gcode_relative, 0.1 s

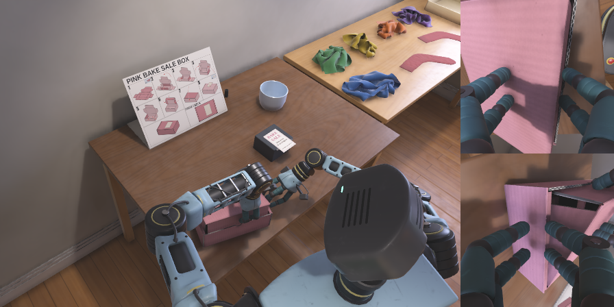R 517 -139 79, 0 71 -70, 0 70 71, 16, tips 18 -16 131, 19 16 132, -19 16 131, -19 -16 131. L 490 -26 114, 21 1 -98, -98 0 -21, 56, tips 18 35 131, 19 -37 131, -19 -37 131, -19 34 131. Base. Camera -85 322 1093, 61 -30 -73, -37 -93 7

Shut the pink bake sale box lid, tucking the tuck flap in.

T1 G91 G1 X0.0 Y0.0 Z0.0 A0.0 B0.0 C0.0 S1.1
T2 G91 G1 X0.0 Y0.0 Z0.0 A0.0 B0.0 C0.0 S39.7
